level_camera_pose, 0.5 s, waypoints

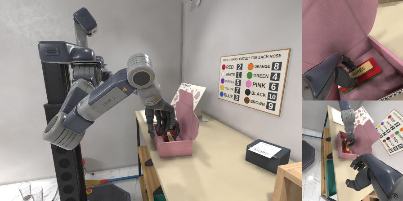R 14 213 490, 0 100 0, 47 0 88, 42, tips 15 18 124, 21 75 126, 4 75 126, -12 76 121, -27 77 109. L 102 369 768, 0 100 0, -99 0 -11, 22, tips 14 -24 125, 24 -61 126, 6 -61 126, -10 -41 59, -21 -41 53. Base. Camera 414, 0 21 98, 100 2 0
R503553373500600500547500588042t500500500i500500500m500500500r500500500l500500500 L525592442500600500401500489022t500500500i500500500m500500500r500500500l500500500 B500500500

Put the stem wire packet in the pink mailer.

R503553373501600500548500588041i500501500r499500500 L525592442500600500401500489037t500509500i500488499m500490500r500500501l500501501
